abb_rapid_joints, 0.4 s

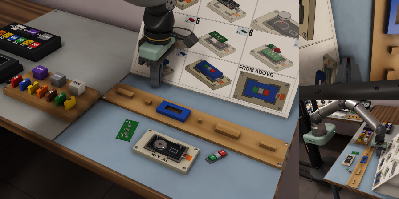R joints 1 54 -18 67 17 61 67, 684 -125 16, 0 0 -100, -100 -4 0, 5. Torso joints 394. Camera 36 -449 510, 70 37 -61, 49 -87 3
MoveAbsJ [1.4,53.8,-18.1,67.3,16.7,61.2,67.0], vmax, fine, tool0;
g_MoveTo 5.5;
Set_torso [394.3];

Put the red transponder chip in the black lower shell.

MoveAbsJ [2.5,47.5,-18.9,74.0,16.0,60.9,64.6], vmax, fine, tool0;
g_MoveTo 0.0;
